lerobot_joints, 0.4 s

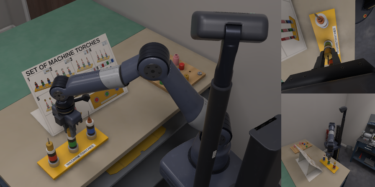R joints -52 43 65 0 72 124, 389 429 125, 0 0 -100, -95 -32 0, 24. Torso joints 520. Base. Camera -514 693 1147, 62 -40 -67, -54 -84 0
{"j1.pos": -52.4, "j2.pos": 43.2, "j3.pos": 64.8, "j4.pos": -0.1, "j5.pos": 71.7, "j6.pos": 123.8, "grip.pos": 22, "t1.pos": 519.9, "forward.pos": 0.0, "left.pos": 0.0, "turn_left.pos": 0.0}

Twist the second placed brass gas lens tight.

{"j1.pos": -52.3, "j2.pos": 43.0, "j3.pos": 65.1, "j4.pos": 0.0, "j5.pos": 71.1, "j6.pos": 124.1, "grip.pos": 32, "t1.pos": 519.9, "forward.pos": 0.0, "left.pos": -0.1, "turn_left.pos": 0.0}
